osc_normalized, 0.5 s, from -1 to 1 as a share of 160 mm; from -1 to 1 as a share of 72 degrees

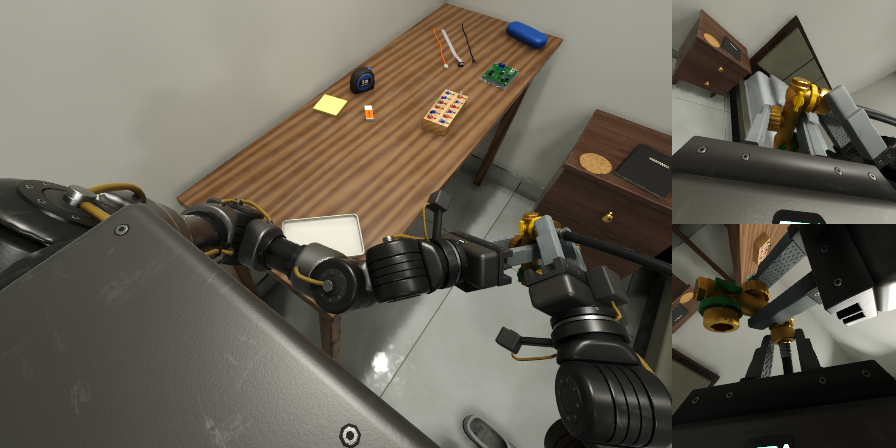R 498 -16 256, 85 52 -4, -43 73 53, 30. L 500 0 202, 80 -59 -13, -38 -67 64, 36. Camera 108 45 644, 46 37 -81, 62 -78 0

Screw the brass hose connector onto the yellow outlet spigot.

[0.006, -0.033, 0.025, -0.082, -0.139, 0.131, 0.21, 0.000, 0.000, 0.000, 0.000, 0.000, 0.000, 1.00]
